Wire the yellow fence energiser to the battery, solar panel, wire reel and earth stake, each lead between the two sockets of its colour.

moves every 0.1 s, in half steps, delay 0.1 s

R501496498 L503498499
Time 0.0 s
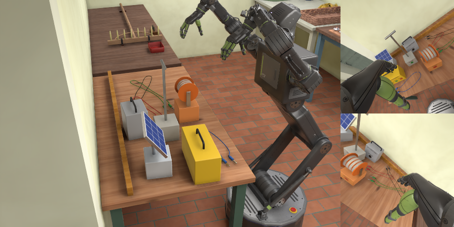C532 R531664737500600500404499471096t515488623i521606624m504606625r487607622l472604602e600667775 L575658639500600499595500530096t515512623i521394624m504394625r487393622l472396602e606618569

Rm500498500
Ri498500500m500481499r500489501l500498501
Ri496500500m500456485r500458494l502476507
Ri495500500m502445462r502436467l506446496
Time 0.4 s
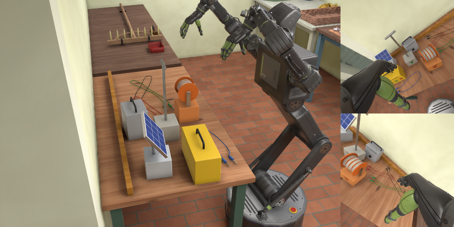C532 R531664737500600500404499471096t515488623i520606624m504594625r487600622l472602603e599667775 L575658639501600499595500530096t515512623i521394624m504394625r487393622l472396602e606618569

Rm502458456r503449447l507439468
Ri498500500m502482468r502476456l504462454
Rl502488463
Rm500499494l500500483
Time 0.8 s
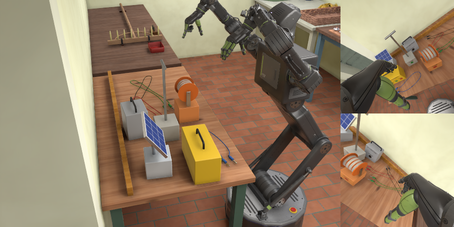C532 R531664737500600500404499471071t515488623i516604624m506544580r490540572l478538570e599667775 L575658639500600499595500530096t515512623i521394624m504394625r487393622l472396602e606618569

Rm500500496r500501495l501500494
Rr500500498 Lm500502500
Rr500500498 Li498500500m500519499r500511501l500502501
Rr500500499 Li496500500m500544485r500542494l502524507
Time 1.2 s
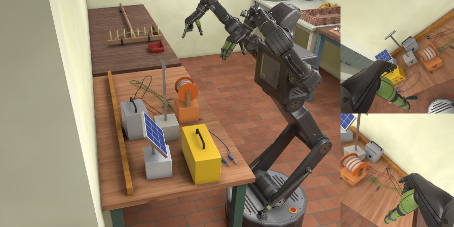C532 R531664737500600500404499471072t515488623i516605624m506544575r490540568l479539560e599667775 L575658639500600499595500530096t515512623i521394624m504395625r487393622l472396602e606618569

Li495500500m502555462r502564467l506554496
Lm502542456r503552448l507561468
Li498500500m502518468r502524456l504538454
Ll502512463
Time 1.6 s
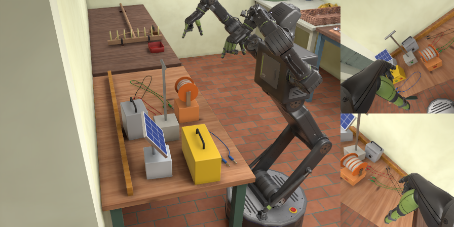C532 R531664737500600500404499471072t515488623i516605624m506544575r490540567l479539559e599667775 L575658639500600499595500530072t515512623i516396624m506455585r490460581l478458587e606618569

Lm500501494r500500495l500500483
Lm500500496r500499495l501500494
Lr500499496 B504499499
B514498496
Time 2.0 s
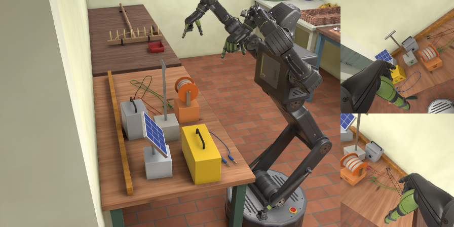C532 R531664737500600500404499471072t515488623i516605624m506544575r490540567l479539559e599667775 L575658639500600499595500530072t515512623i516395624m506456575r490460568l479461560e606618569

B526495492
R489502495 L489502495 B538493488
B547491485
B551490484
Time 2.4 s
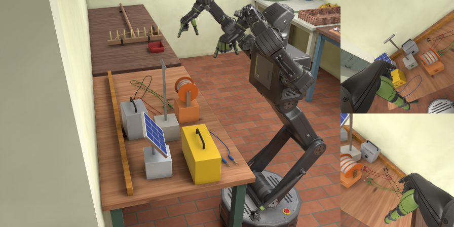C532 R519664739499600500403499474072t515488623i516605624m506544575r490540567l479539559e588668775 L559658639500600499596500527072t515512623i516395624m506456575r490460567l479461559e587618569

B551490484
B548491485
B541493487
B531494491
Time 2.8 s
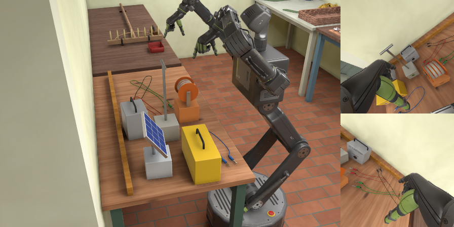C532 R502665742500600500402500478072t515488623i516605624m506544575r490540567l479539559e576667775 L538659641501600499597499523072t515512623i516395624m506456575r490460567l479461559e567618569

B519497494
hold
hold
hold
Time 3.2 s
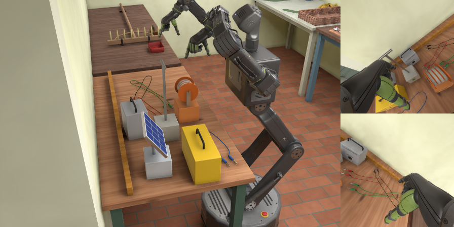C532 R497664743500600500402500479072t515488623i516605624m506544575r490540567l479539559e569667775 L531659642501600499598499521072t515512623i516395624m506456575r490460567l479461559e557618569

hold
hold
hold
hold
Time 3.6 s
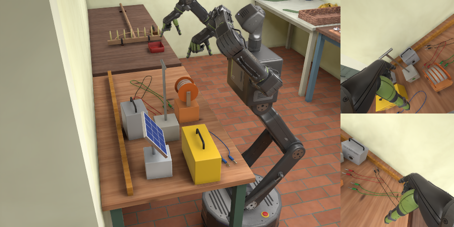C532 R498664743499600500402499479072t515488623i516605624m506544575r490540567l479539559e569667775 L532658642500600499598500521072t515512623i516395624m506456575r490460567l479461559e557618569

hold
hold
hold
L494514490497504501500t500495501i500504501e505498494
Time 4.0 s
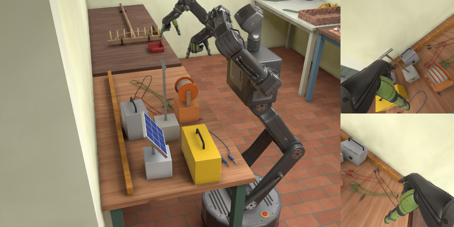C532 R498664743500600500402500479072t515488623i516605624m506544575r490540567l479539559e569667775 L532658642500600499598500521072t515512623i516395624m506456575r490460567l479461559e557618569

L481532480494508504500t500489501i500510501e509498482
L472550467491514505500t500487501i500512501e498514471
L463566456491518505500t500487500i500514500e486532460
L460576450490524502500t500488500i500513500
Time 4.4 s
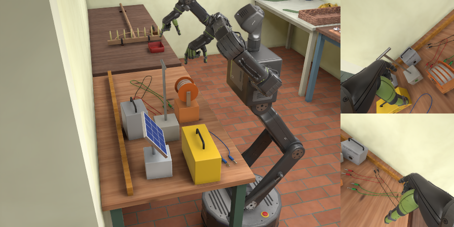C532 R498664743499600500402499479072t515488623i516605624m506544575r490540567l479539559e569667775 L527667636498600494599503513054t515500624i516406625m506456575r490460567l479461559e557619565

L459574447492528498500t500487500i500513500
L464568450494532495500t500486500i500513500
L471560453495532491500t500488500i500512500
L476552458497532488500t500490500i500512500
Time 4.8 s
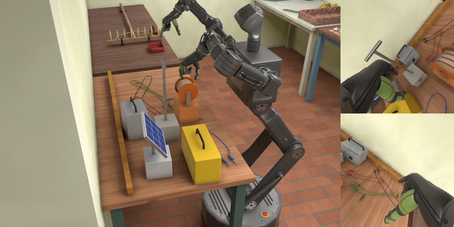C532 R497664743500600500402500479072t515488623i516605624m506544575r490540567l479539559e569667775 L518683625499599489600500491030t515485624i516423625m506456575r490460567l479461559e553632552

L479546461497532483500t500492500i500511500
L482542463497532483500t500491500i500511500
L484538464497532483500t500490500i500511500
L485538466495530482500t500490500i500505500
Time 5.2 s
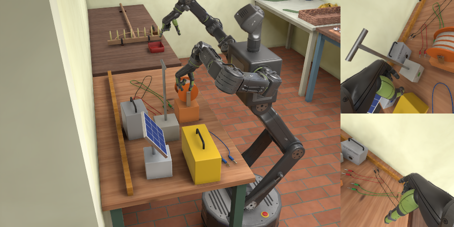C532 R497664743500600500402500479072t515488623i516605624m506544575r490540567l479539559e569667775 L514693617508599486594487467012t515474624i516436625m506456575r490460567l479461559e554644541

L485538466492530483500t500496500i500503500
L485538466492532483500t501490497i502511496m500500498r500500498l500500499e499526488
L485538466492532483500t500497500i500502500m500500499r500500499l500499500
L485538466490532484500t500490497i501509497m500500499r500500499l500500499
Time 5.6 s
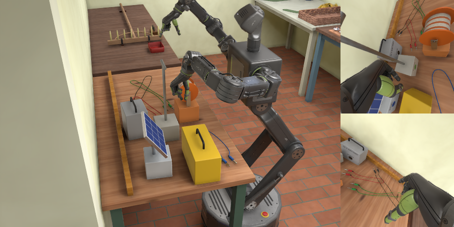C532 R497664743500600500402499479072t515488623i516605624m506544575r490540567l479539559e569667775 L510702610518596478581473448000t516464623i517446624m506456574r490460566l479461559e554652537

L485540466489532486500t502481492i503517492m500500497r500500497l500499498
L487540467489532486500t500498499i500502499m500500501r500500501l500500501
L487540467486530487500t500498500i500501500m500500497r500500497l500500498
L487540467486530487500t500505502i499495502m500500502r500500502l500500502
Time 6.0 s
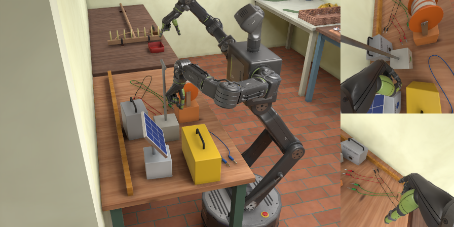C532 R497664743500600500402499479072t515488623i516605624m506544575r490540567l479539559e569667775 L507711602522591466563460433000t515460622i517448623m506456573r490460565l478461558e552658537

L487538467485532489500t500501501i500498501m500500499r500500499l501500499
L487540467485532489500t500503501i499495501m500500502r500500502l500500502
L487540467485532490500m500500502
L487540467482530491500m500500502l500500501
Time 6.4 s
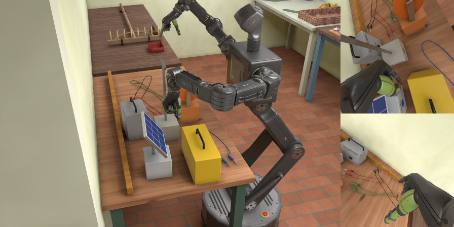C532 R497664743500600500402500479072t515488623i516605624m506544575r490540567l479539559e569667775 L503720595521585451541447426000t515462624i516444625m506456573r490460565l478461559e548663539

L487540467482530491500i500499501
L488540470484532492500e485510517
L489540468483532494500e488508516
L489540466482530496500
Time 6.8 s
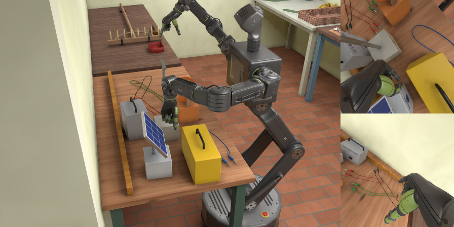C532 R497664743500600500402499479072t515488623i516605624m506544575r490540567l479539559e569667775 L500729587512576436520435427000t515463624i516442626m506456574r490460566l478461559e545666542

L489542466481530498500
L489542466481530498500
L489542466481530498500
L492544461483528499500
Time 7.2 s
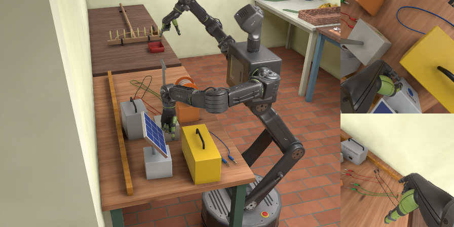C532 R497664743500600500402500479072t515488623i516605624m506544575r490540567l479539559e569668775 L496738579499566425502425434000t515463624i516442626m506456574r490460566l478461559e543669545

L494546457487522500500
L499540460492512503500
L504530469497506501500
L503514484
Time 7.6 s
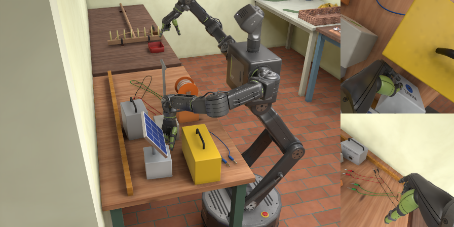C532 R497664743500600500402500479072t515488623i516605624m506544575r490540567l479539559e569668775 L495747571488559420493419442000t515463624i516442626m506456574r490460566l478461559e543673544

L503504495
hold
hold
hold
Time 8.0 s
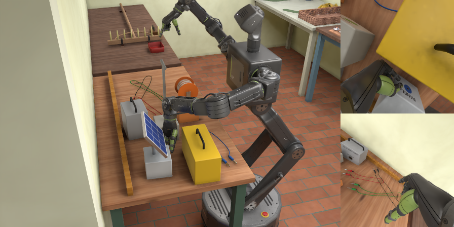C532 R497664743500600500402500479072t515488623i516605624m506544575r490540567l479539559e569668775 L495749570488559420492419442000t515463624i516442626m506456574r490460566l478461559e544675543

hold
L504496497
L504496495
L504496497
hold
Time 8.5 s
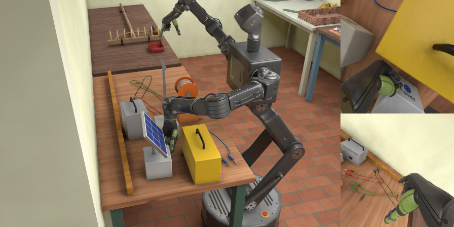C532 R497664743500600500402500479072t515488623i516605624m506544575r490540567l479539559e569668775 L495748569488559420492419441000t515463624i516442626m506456574r490460566l478461559e544674542

hold
hold
L488498501499498502500
L477498502500496500500e483498521
L472500507500492500500
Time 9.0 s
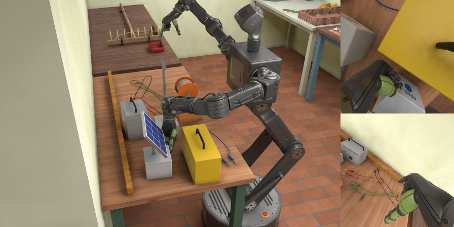C532 R498664743500600500402500479072t515488623i516605624m506544575r490540567l479539559e569668775 L493748570488559420493419442000t516463624i516442626m506456574r490460566l478461559e544674543

L472500509500490500500
L474500508500490500500t498501501
L472498507502488501500
L472498507502488501500t497501501
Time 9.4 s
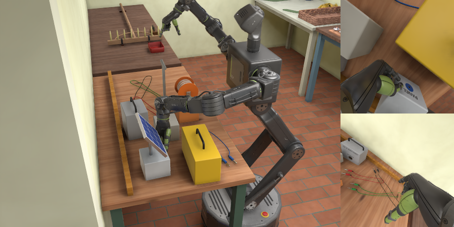C532 R497664743500600500402500479072t515488623i516605624m506544575r490540567l479539559e569668775 L486748572496559419498419441000t516464625i516442626m506456574r490460566l478461559e539676550

L472498507500490500500t497501500
L474498508500490500500
L477498507500490500500
L488498503
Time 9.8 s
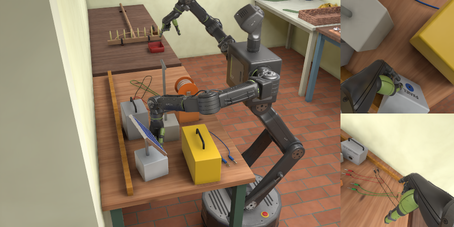C532 R497664743500600500402500479072t515488623i516605624m506544575r490540567l479539559e569668775 L481748573502559419503419441000t515464625i516442626m506456574r490460566l478461559e536677555

hold
L501498498
hold
L501498498
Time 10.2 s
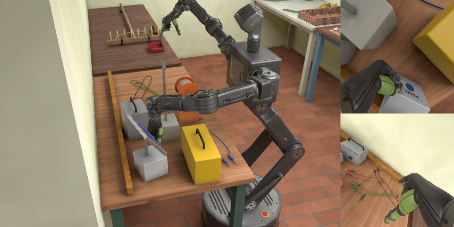C532 R497664743500600500402500479072t515488623i516605624m506544575r490540567l479539559e569668775 L480748574503559419503419441000t515464625i516442626m506456574r490460566l478461559e535678558

L490498502499496502500
L480498504500490500500t498501500
L477498507500490500500t498501499
L479500508500492500500
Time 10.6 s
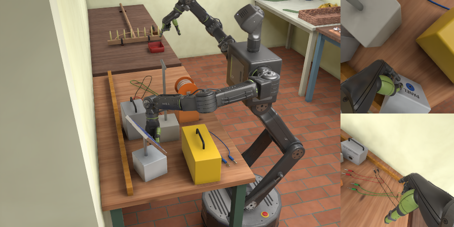C532 R498664743500600500402499479072t515488623i516605624m506544575r490540567l479539559e569668775 L477748574507559419506419442000t515464625i516442626m506456574r490460566l478461559e534679561

L488500503500494500500
hold
hold
hold
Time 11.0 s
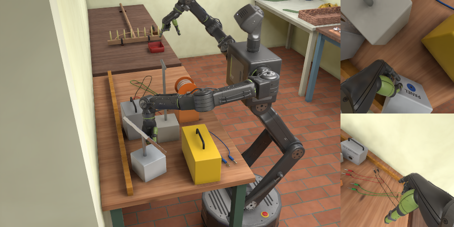C532 R497664743500600500402500479072t515488623i516605624m506544575r490540567l479539559e569668775 L474748575509559420508419442000t514464624i516442626m506456574r490460566l478461559e532680566

L510484511502498501500t499500501
L518470522502494501500
L522462519506484501500t501500501
L523462511511474501500e505476485
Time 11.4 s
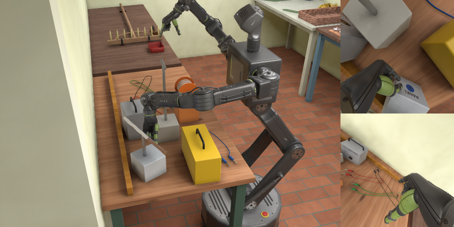C532 R497664743500600500402500479072t515488623i516605624m506544575r490540567l479539559e569668775 L477744579512560421511420441000t513464624i516442626m506456574r490460566l478461559e533678565

L521464501513468500500
L520466496513466500500t501499500
L519468493513466502500
L519468493512466503500
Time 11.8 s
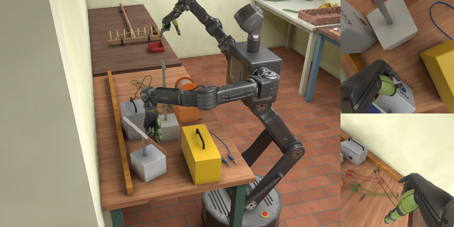C532 R497664743500600500402500479072t515488623i516605624m506544575r490540567l479539559e569668775 L481737580529567432526426438000t515464625i516442626m506456574r490460566l478461559e534674560

L519468493514466504500
L520468494514466504500
L519468493511468505500
L520468492511468505500
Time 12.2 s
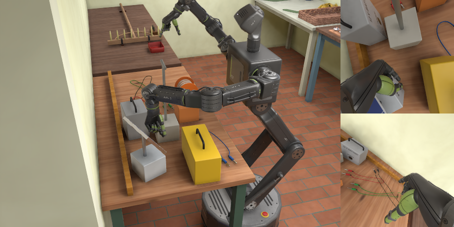C532 R497664743500600500402500479072t515488623i516605624m506544575r490540567l479539559e569668775 L486731579542574448544433440000t515463625i516442626m506456574r490460566l478461559e538672552

L521468492513466506500e524484463
L521470492513466506500e527484462
L521468492510466507500
L521468492510466507500
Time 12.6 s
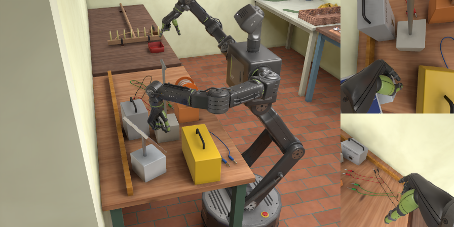C532 R497664743500600500402500479072t515488623i516605624m506544575r490540567l479539559e569668775 L490725579550580466561440448000t515463625i516442626m506456574r490460566l478461559e544668543

L521468492511468510500
L521470492511468510500
L523470493509466509500
L523468493508466511500
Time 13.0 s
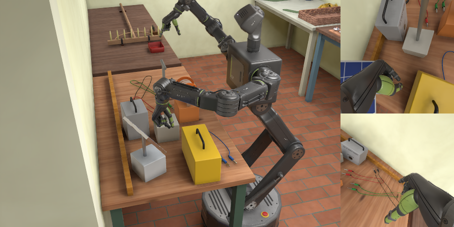C532 R497664743500600500402500479072t515488623i516605624m506544575r490540567l479539559e569668775 L494719578550585486577449461000t515463625i516442626m506456574r490460566l478461559e552667535

L523468493508468511500
L526468492508468511500e541484469
L525470494507466512500
L523468493506466512500
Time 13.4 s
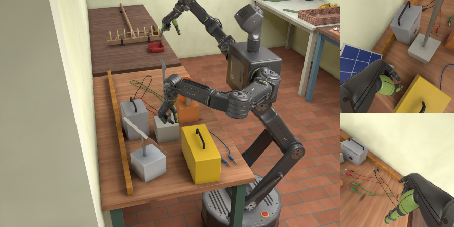C532 R497664743500600500402500479072t515488623i516605624m506544575r490540567l479539559e569668775 L499712578544590503588458479000t515463625i516442626m506456574r490460566l478461559e561664527

L524470491506468512500
L525468494505468513500
L527468495505466513500
L527468495503466512500
